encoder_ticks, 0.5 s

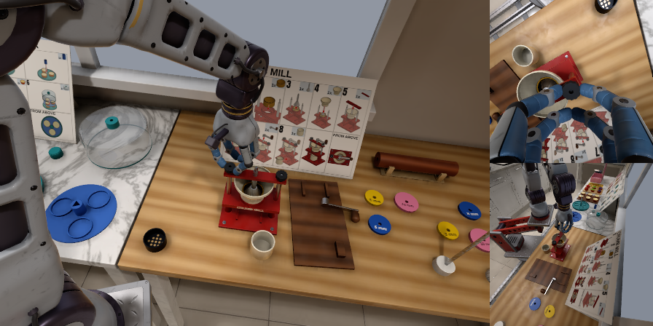R joints 53 11 116 -1 54 -96, 569 -354 191, -1 0 -100, 72 69 -1, 20, tips 18 -18 146, 18 18 146, -18 6 142, -18 -5 142. Torso joints 345. Base. Camera 126 -239 708, 63 -20 -75, -23 -97 7
2649,2168,3368,2042,2657,954,20,18,-18,146,18,18,146,-18,6,142,-18,-5,142,345,0,0,2048

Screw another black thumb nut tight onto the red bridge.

2677,2156,3385,2046,2652,1673,6,18,-1,139,19,-5,136,-18,-6,136,-18,7,136,345,0,0,2048
